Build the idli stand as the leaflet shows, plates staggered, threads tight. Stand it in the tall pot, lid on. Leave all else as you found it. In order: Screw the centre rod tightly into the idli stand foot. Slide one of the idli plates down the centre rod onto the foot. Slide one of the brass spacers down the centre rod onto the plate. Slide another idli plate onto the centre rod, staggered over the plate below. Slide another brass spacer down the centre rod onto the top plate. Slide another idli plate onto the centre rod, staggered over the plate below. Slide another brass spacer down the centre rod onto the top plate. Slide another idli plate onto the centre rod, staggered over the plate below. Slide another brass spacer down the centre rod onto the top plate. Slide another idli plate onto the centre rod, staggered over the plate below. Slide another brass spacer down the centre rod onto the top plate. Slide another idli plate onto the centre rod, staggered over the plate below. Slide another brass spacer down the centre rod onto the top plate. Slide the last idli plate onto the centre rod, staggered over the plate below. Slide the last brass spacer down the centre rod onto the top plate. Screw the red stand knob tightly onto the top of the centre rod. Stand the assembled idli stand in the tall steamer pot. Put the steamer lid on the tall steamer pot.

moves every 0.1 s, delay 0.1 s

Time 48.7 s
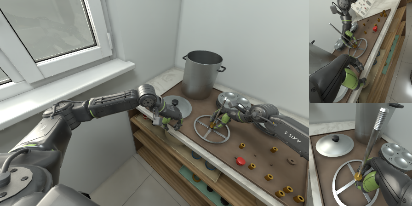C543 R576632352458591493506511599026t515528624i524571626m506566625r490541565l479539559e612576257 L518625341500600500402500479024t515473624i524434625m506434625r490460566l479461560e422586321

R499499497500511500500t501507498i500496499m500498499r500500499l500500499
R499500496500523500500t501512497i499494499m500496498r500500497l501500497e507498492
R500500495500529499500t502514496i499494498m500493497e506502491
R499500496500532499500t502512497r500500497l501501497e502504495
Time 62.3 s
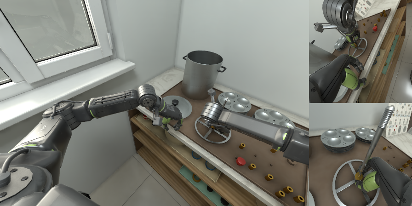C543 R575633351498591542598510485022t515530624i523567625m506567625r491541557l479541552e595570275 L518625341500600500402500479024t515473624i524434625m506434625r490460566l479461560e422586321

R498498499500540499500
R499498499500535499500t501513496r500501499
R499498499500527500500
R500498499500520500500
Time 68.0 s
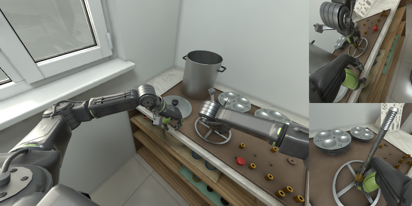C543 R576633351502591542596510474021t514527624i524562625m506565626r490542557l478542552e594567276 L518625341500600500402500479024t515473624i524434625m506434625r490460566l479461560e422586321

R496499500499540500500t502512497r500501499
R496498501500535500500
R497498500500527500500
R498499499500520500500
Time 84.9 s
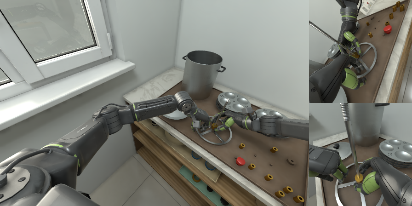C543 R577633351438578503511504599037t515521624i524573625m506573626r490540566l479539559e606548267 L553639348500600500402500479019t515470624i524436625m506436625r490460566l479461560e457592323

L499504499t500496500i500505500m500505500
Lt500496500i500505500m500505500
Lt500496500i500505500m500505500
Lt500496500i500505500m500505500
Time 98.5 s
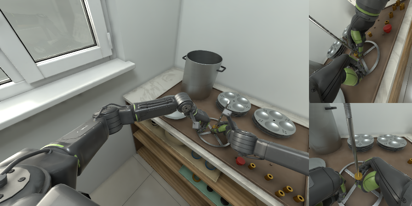C543 R576633346465579550585504553021t514530624i524566625m507566625r490542557l478542551e617569253 L554640348500600501402501479000t514456622i526453623m506447624r490457556l478458551e457592324

Rt500493500i499506500m500506500r500500501
Rt500491500i500507500m500508500r500500503l500500501
Rt501494500i500502500m500503500r500499504l501498506
Rt501498500l501498505
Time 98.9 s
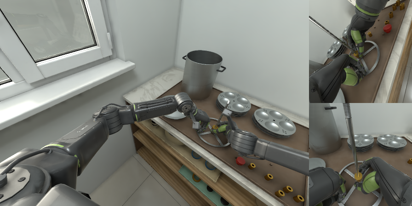C543 R576633346465579550585504553035t514523624i523573625m507573625r490541558l478541552e617569253 L554640348500600501402501479000t514456622i526453623m506447624r490457556l478458551e457592324

Rr500500502l500500502
Rt500501500r500500502l500500502
R500499500500498500500i501500500r500500502
R500499501500491500500r500500502l501499503
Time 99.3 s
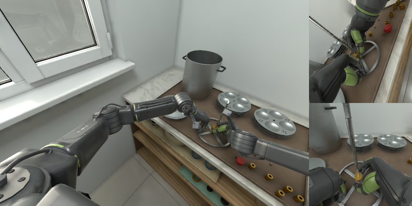C543 R576633346465579550585504553037t515521624i523572625m507573625r490540562l478540557e617569253 L554640348500600501402501479000t514456622i526453623m506447624r490457556l478458551e457592324

R501499501500482500500r500500502e506490493
R502500501500471500500r500500502
R502500502499464501500
R502499502500467501500r500500501
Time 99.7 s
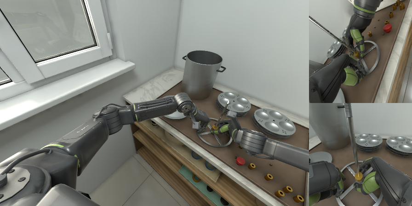C543 R576634347453579538567504574036t515521624i524572625m507573625r490540565l479539560e619565251 L554640348500600501402501479000t514456622i526453623m506447624r490457556l478458551e457592324

R501496503501473501500
R501496504501477500500e472459535
R502495504501479499500e475478529
R499498500500482500500e485496517
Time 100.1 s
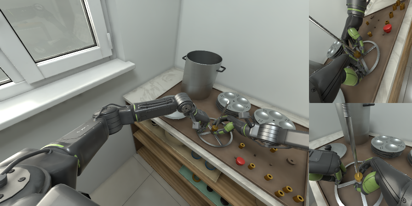C543 R577634347440579515529504596036t515521624i524572625m507573625r490540566l479539560e613548260 L554640348500600501402501479000t514456622i526453623m506447624r490457556l478458551e457592324

R499499499499488500500
hold
R498499499500499500500
hold
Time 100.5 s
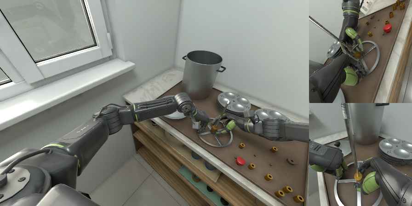C543 R577633347439579503510504599036t515521624i524572625m507573625r490540566l479539560e608546265 L554640348500600501402501479000t514456622i526453623m506447624r490457556l478458551e457592323

hold
Rt500505500i500495500m499495500
hold
R499499499t500504500i500495500m500495500
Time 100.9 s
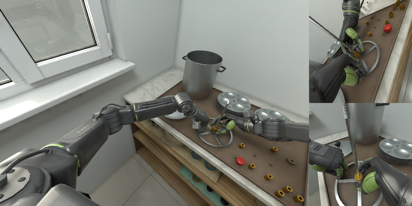C543 R577634347439579503510504599031t515524624i524570625m506570625r490540566l479539560e608546265 L554640348500600501402501479000t514456622i526453623m506447624r490457556l478458551e457592323

Rt500504500i500495500m500495500
Rt500504500i500495500m500495500
Rt500504500i499500500m500500499
Rt500507498i499496498m500496498
R499499498500502501500t502521493i498488496m500489495r500500498l500501498
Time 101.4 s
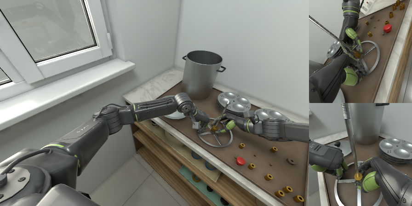C543 R577634347439579503510504599024t515528625i524566626m506567625r490540566l479539560e608546265 L554640348500600501402501479000t514456622i526453623m506447624r490457556l478458551e457592323

R499499498500512501500t504533486i497481494m499482493r500500497l501500497
R498499497501522500500t504535484i497480493m499481492r500500497l501500497
R497500495500528499500t505536484i497480493m499481492r500500497l501500497
R497501494499531500500r500500497
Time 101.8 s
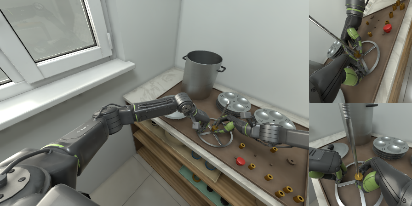C543 R576634347441579518533504594020t514530624i523564625m506565625r490540563l479539557e613548259 L554640348500600501402501479000t514456622i526453623m506447624r490457556l478458551e457592323

R497500495499532500500m499480491r500500497l500500498e511542481
R498500496500532500500m499479490r500500497l500500498
R497500497500530499500
R497499498500526499500r500501498l500501498
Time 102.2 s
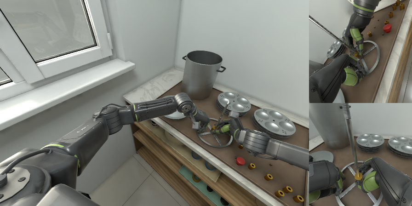C543 R576634346455579543573504568020t514530624i524565626m508565625r490540559l479539554e619565250 L554640348500600501402500479000t514456622i526453623m506447624r490457556l478458551e457592324

R498499499500516500500
R499499499
Rt506536483r499501499l500501499
hold
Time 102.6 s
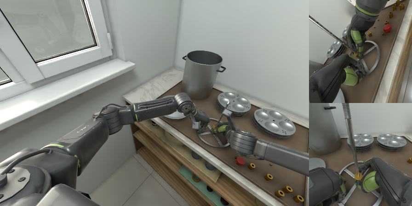C543 R576634346465579550585504553020t514530624i524565626m508565625r490541557l478541552e617569253 L554640348500600501402500479000t514456622i526453623m506447624r490457556l478458551e457592324

Rt505528489i498485495m498485494r500501499
Rt501510497i499495498m499495498r501500500
Rt500499500i500501500m500501500l500499501
Rt500497500i500503500m501503500r500499501
Rt500496500i500505500m501505500
Rt500492500i499508500m500508500r500499504l501499503
Rt500494500i500505500m499504500r500499504l501499504
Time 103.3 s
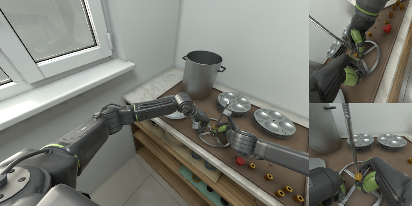C543 R576634346465579550585504553027t514526624i524568626m508569625r491541558l478540552e617569253 L554640348500600501402500479000t514456622i526453623m506447624r490457556l478458551e457592324

Rt500497500i500502500m498501500r500499503l500500502
Ri500499500r499500502l500500502
Rr500500502l500500502
R499499500500499500500r500500502l501499502
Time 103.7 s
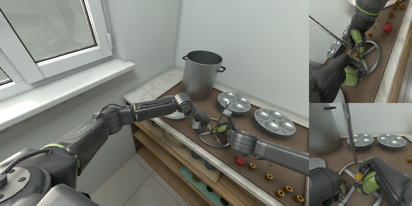C543 R576634346464579550585504553037t514521624i524573626m506573625r490540562l478539556e617569253 L554640348500600501402500479000t514456622i526453623m506447624r490457556l478458551e457592324

R500499500500492500500r500500502l500500502
R501499501500484500500r500500502l500500502
R502500501500473500500
R502500502500465500500r500501501
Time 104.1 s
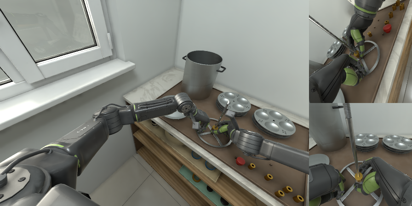C543 R576634346456579543574505567036t514521624i524572626m506572625r490540565l478539559e618568251 L554640348500600501402500479000t514456622i526453623m506447624r490457556l478458551e457592324

R502499502500466501500
R500497503501472501500
R502496504502476500500
R502496504501478500500e472470533
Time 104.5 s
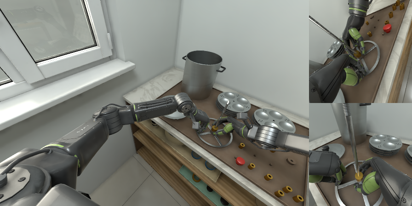C543 R576634347441578519535504594036t514521624i524572626m506572625r490540566l478539559e617554255 L553640348500600501402500479000t514456622i526453623m506447624r490457556l478458551e457592324

R501496503500482500500e482491520
R499500498499487500500e491503511
R499500498499493500500
hold
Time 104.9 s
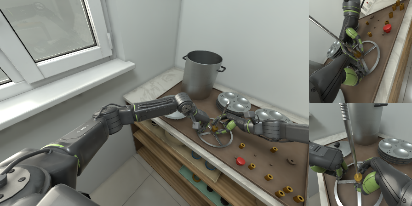C543 R577633347438579504511504599036t514521624i524572626m506572625r490540566l478539559e609546264 L554640348500600501402500479000t514456622i526453622m506448624r490457556l478458551e457592323

hold
hold
R499499499t501504501i500494500m500495500
R499498498501501500500
Rt500505500i500494500m500495500
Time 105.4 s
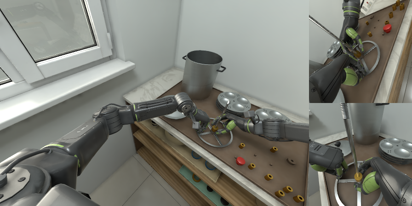C543 R577633347438579503510504599032t515523625i524569626m506570626r490540566l478539559e608546265 L554640348500600500402500479000t514456622i526453622m506447624r490457556l478458551e457592324

Rt500506500i500494500m500494500
Rt500506500i500499500m500497500
Rt500505499i500500499m500500499
Rt501508498i499493498m500495498
R499500499500501500500t502522492i498484495m499487495r500500498l501501498
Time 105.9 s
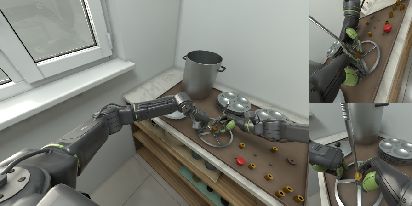C543 R577633347438579504511504599024t515528625i524567626m506567626r490540566l478539559e609546264 L554640348500600500402500479000t514456622i526453622m506448624r490457556l478458551e457592324

R499500498500511500500t504534485i497478493m499480492r500500497
R498499496500522500500t504537483i497478492m499480491l501500497
R497500495500528500500r500500497l500500498
R497501495499530500500t506536483l500500498
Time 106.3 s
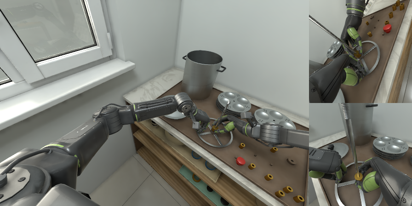C543 R576633347441579518533504594020t513530624i525564626m506565626r491540563l479539557e614548259 L554640348500600500402501479000t514456622i526453622m506447624r490457556l478458551e457592323

R497500495499531499500r500500497l500500498
R497500496500531499500
R497500497501530500500t507535484m499479490r499500497l500501498
R497500497501527500500e490515512 L498502500
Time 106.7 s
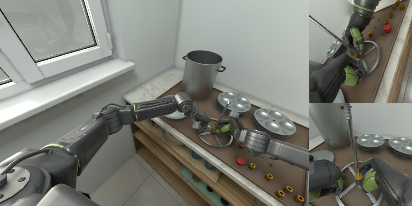C543 R576633346455579542572504569019t514531624i525564626m506566626r491540560l479540554e620565250 L554640348500600500402501479000t514456622i526453622m506447624r490457556l478458551e457592324

R498499498500517500500i495478491r500501498l500501498
R498499499500506500500
hold
R499499499500500500500r500501499l500501499
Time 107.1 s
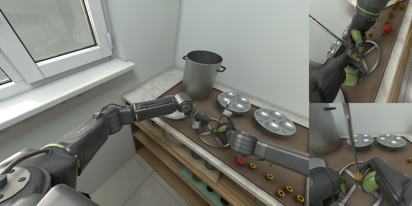C543 R576633346465579551585504553020t514530624i523565626m508565625r490541557l478541552e617569253 L554640348500600500402501479000t514456622i525454622m506447624r490457556l478458551e457592323

hold
Rt505529488i498482494m498484493
Rt502512497i499493498m499494498
Rt500499500i500501500m500501500r500499501l500499501
Rt500497500i499503500m501503500
Rt500496500i499505500m501504500
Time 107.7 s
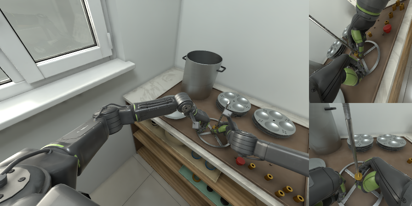C543 R576633346465579551585504553023t514528624i524566626m507567626r490541557l478541552e617569253 L554640348500600501402501479000t514456622i525454622m506447624r490457556l478458551e457592324

Rt501492500i499507500m500508500r500500503l501499502
Ri500505499m499506499r500499504l501499504
Rt501496500i500502499m499502499l500499503
Rm499499500
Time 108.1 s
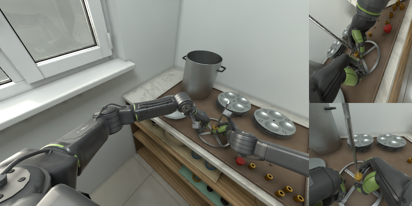C543 R576633346465579551585504553038t515521624i523573625m507574625r491540561l479540555e617569253 L554640348500600500402501479000t514456622i525453622m506447624r490457556l478458551e457592324

Rt500501500r500500502l500500502
R500499500500499500500
R500499500500493500500r500500502
R501499501500485500500r500500502l500500502
R502499501500474500500
